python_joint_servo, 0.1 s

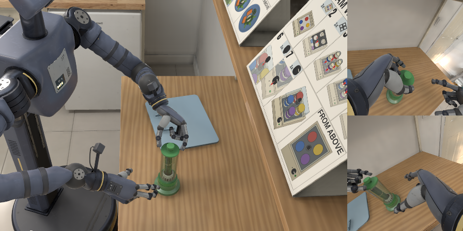R joints 104 85 -124 127 23 -21 130, 508 -252 175, 33 75 -58, 92 -40 0, 96, tips 15 -8 124, 24 102 126, 6 103 125, -10 40 66, -21 39 60. L joints 50 10 -50 106 24 -70 94, 563 -121 222, 11 -80 -59, -99 -16 3, 42, tips 15 -8 124, 15 -85 125, 6 -44 74, -10 -40 66, -21 -40 59. Torso joints 728. Base. Camera 730 -928 1175, -14 70 -70, 96 27 7
right.servo_j([1.818, 1.485, -2.167, 2.217, 0.399, -0.367, 2.271])
right.gripper.move(0.096)
right.move_thumb(0.015, -0.008, 0.124)
right.move_index(0.024, 0.102, 0.126)
right.move_middle(0.006, 0.103, 0.125)
right.move_ring(-0.010, 0.040, 0.066)
right.move_little(-0.021, 0.039, 0.060)
left.servo_j([0.864, 0.172, -0.870, 1.844, 0.420, -1.225, 1.646])
left.gripper.move(0.042)
left.move_thumb(0.015, -0.008, 0.124)
left.move_index(0.015, -0.085, 0.125)
left.move_middle(0.006, -0.044, 0.074)
left.move_ring(-0.010, -0.040, 0.066)
left.move_little(-0.021, -0.040, 0.059)
torso.move(0.728)
base.move(0.000, 0.000, 0.000)

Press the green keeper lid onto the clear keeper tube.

right.servo_j([1.817, 1.484, -2.167, 2.218, 0.394, -0.369, 2.275])
right.move_thumb(0.015, -0.009, 0.124)
right.move_index(0.024, 0.102, 0.125)
right.move_ring(-0.010, 0.040, 0.065)
left.servo_j([0.867, 0.204, -0.853, 1.879, 0.448, -1.239, 1.641])
left.gripper.move(0.041)
left.move_index(0.015, -0.086, 0.125)
left.move_little(-0.021, -0.039, 0.059)
